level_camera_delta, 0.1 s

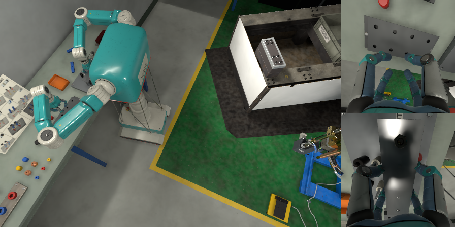R -587 1223 866, 2 100 4, 38 3 -93, 53, tips 0 -34 122, 34 0 122, 0 32 123, -31 0 122. L -718 1160 543, 0 100 2, -58 -1 81, 40, tips 0 26 123, 27 0 123, 0 -27 123, -27 0 123. Base. Camera 1298, -1 92 40, 100 1 0

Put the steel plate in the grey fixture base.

R499499501500500500485t500505499i494497499m503497499r501497500 L491500484500504501501t500500500i499500500m500500500r500500500 B500500500
